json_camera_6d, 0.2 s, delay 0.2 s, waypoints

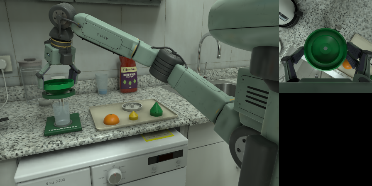R -300 -33 719, -27 84 47, 62 -23 75, 113. Base. Camera 1241, -1 -96 -28
{"arm": {"position": [-0.300, -0.033, 0.719], "rotation": [-0.739, -0.496, 0.455, 0.616, -0.228, 0.754], "gripper": 0.113}, "base": [0.000, 0.000, 0.000]}

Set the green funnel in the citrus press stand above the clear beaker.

{"arm": {"position": [-0.300, -0.012, 0.725], "rotation": [-0.739, -0.498, 0.453, 0.615, -0.225, 0.756], "gripper": 0.107}, "base": [-0.001, 0.000, 0.000]}
